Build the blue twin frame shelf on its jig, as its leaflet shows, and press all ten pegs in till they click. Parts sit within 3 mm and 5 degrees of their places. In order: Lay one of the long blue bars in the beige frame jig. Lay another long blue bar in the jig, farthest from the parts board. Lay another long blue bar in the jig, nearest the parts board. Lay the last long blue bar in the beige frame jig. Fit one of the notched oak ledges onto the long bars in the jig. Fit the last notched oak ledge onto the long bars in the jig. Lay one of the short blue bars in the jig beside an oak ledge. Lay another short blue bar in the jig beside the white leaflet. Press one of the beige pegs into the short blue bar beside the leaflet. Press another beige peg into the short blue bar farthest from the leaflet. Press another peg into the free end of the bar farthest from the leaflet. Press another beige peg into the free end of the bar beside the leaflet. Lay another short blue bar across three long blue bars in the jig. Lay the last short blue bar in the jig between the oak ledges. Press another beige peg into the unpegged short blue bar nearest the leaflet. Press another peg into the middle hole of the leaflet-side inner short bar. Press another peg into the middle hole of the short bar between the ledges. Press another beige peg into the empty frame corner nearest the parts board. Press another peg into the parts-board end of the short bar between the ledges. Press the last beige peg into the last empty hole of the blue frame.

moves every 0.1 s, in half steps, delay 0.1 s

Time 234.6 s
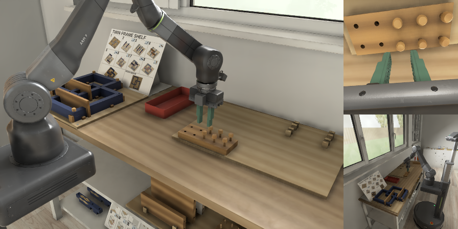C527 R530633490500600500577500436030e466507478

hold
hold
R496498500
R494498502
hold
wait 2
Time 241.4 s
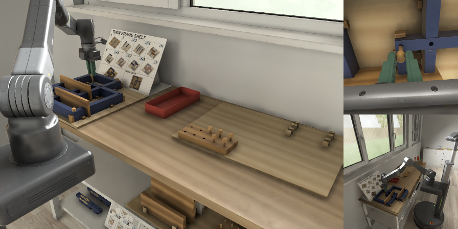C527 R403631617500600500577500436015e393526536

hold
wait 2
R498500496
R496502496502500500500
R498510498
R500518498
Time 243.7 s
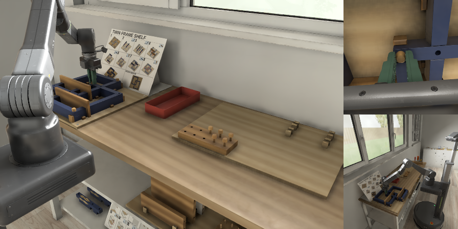C527 R402641616500600501577500436027e392531539

hold
hold
hold
R502476498
R508456492
R530444472
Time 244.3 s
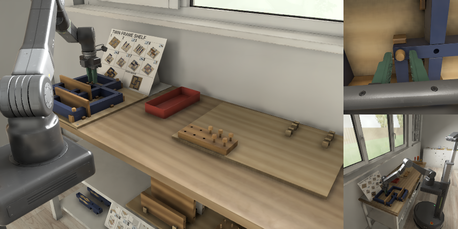C527 R404635615500600501577500436027e393528537

R552444450500500500503
R568456436
R574472430
R578484428
R580490426
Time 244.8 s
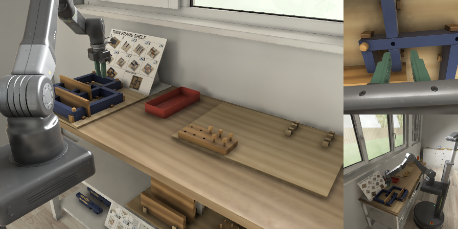C527 R424627598500600501577501436030e403514526

R580494426
R580496426
R580498426
R580500426
R580500426
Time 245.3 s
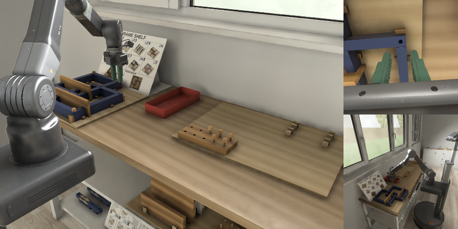C527 R446627578500600501577501436030e414506517

R580500426
R578500424
R578498426
R580498426498502500500
R580500426
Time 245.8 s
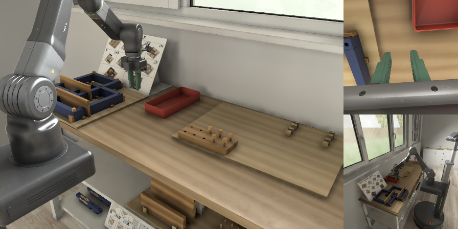C527 R468627558499600501576501435030e426502508

R580500426
R580498426
R578500426
R578500426
R580500426
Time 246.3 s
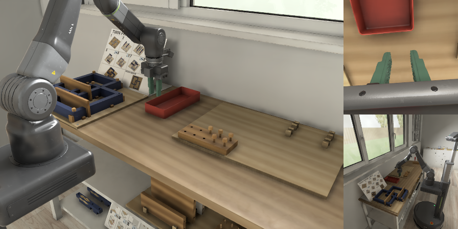C527 R491627538499600501576501435030e439501500

R580500426
R578500428
R578500428500500498500
R578500428
R578500426
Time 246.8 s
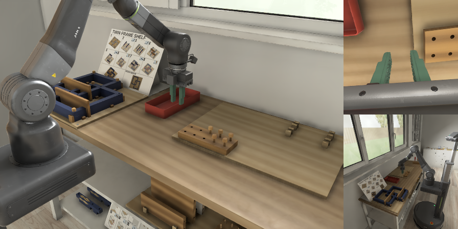C527 R513627519500600501576501435030e452503491

R578502426
R578506428
R574510432
R568514436
R550516452
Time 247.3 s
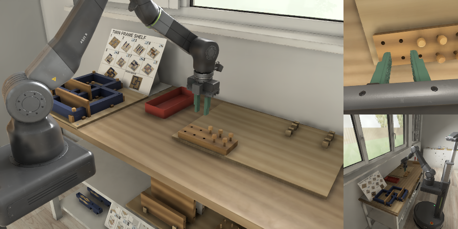C527 R532630502500600501576501435030e466509483

R530518472
R512512488
hold
hold
hold
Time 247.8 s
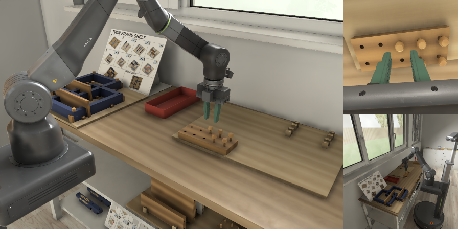C527 R537633498500600501576500435030e470512482

hold
hold
R496498502
R494498502
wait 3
R500510502
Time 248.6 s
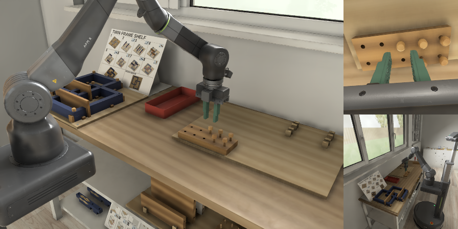C527 R536633498500600501576500435030e469512482

R502524504
R500532502
R498532500
R498526500
R498520500
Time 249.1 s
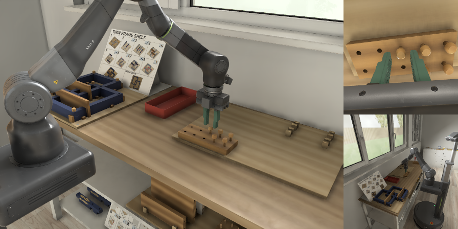C527 R537641499500600501576500435030e473516484

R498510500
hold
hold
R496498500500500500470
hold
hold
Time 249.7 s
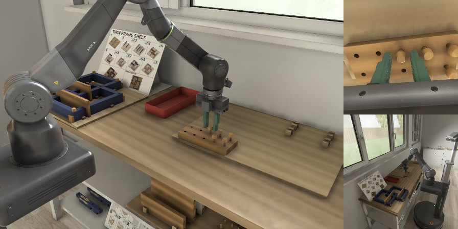C527 R537642499500600501576501435020e473517485

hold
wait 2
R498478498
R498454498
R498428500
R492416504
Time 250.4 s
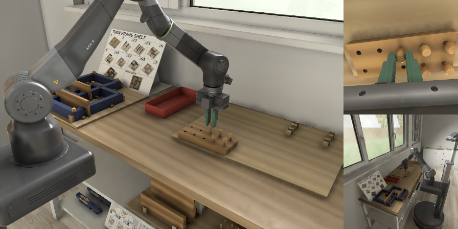C527 R537636499500600501576500435016e470512482

R474420522
R452436542
R434458558
R424474566
R420488570
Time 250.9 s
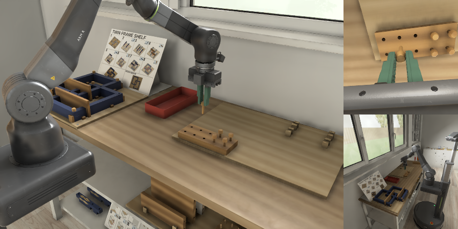C527 R523618511500600500576500435015e455502484

R418494572500500500500
R418500570
R418502570
R420504570
R420504570
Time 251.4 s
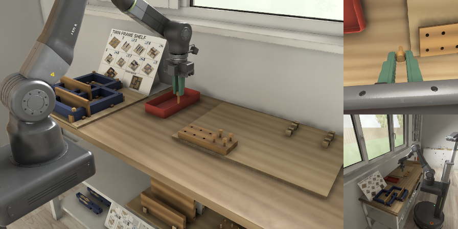C527 R501619530501600500576500435015e443498492

R420504570
R420504570
R420504572
R420506570
R420506570
